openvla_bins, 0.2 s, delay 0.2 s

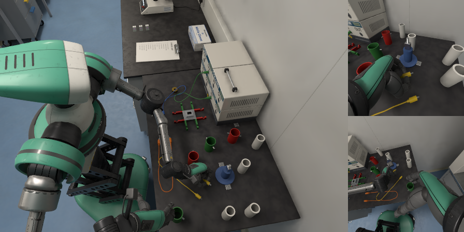R -63 277 723, -5 -13 99, 93 36 10, 96, tips 15 -12 123, 21 106 124, 4 106 125, -13 107 122, -28 104 102. L 145 294 972, 42 78 47, -65 62 -45, 1, tips 18 -34 106, 18 -57 108, 7 -45 62, -10 -42 55, -22 -42 50. Base. Camera 1016, -1 -58 -82

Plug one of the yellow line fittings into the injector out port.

128 128 128 128 128 128 255 128 128 128 128 128 128 128 128 128 128 128 128 128 128 128 117 99 113 123 118 122 0 129 124 124 129 132 124 128 128 128 128 128 128 128 128 128 128 128 128
